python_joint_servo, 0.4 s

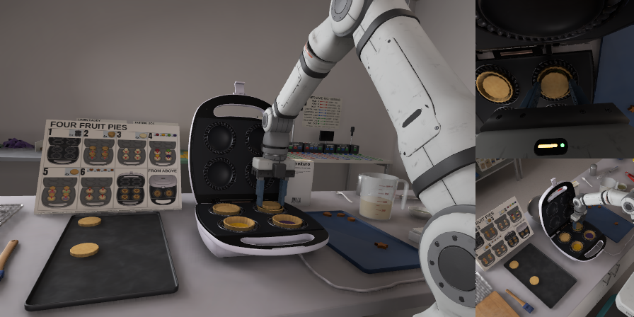R joints 5 34 94 0 52 -2, 630 -50 90, 0 0 -100, -6 -100 0, 55. Torso joints 531. Base. Camera -102 352 327, 92 -37 -15, -36 -93 7
arm.servo_j([0.088, 0.596, 1.636, 0.002, 0.906, -0.029])
arm.gripper.move(0.055)
torso.move(0.531)
base.move(0.000, 0.000, 0.000)

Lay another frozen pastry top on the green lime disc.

arm.servo_j([0.088, 0.599, 1.636, 0.002, 0.903, -0.030])
arm.gripper.move(0.066)
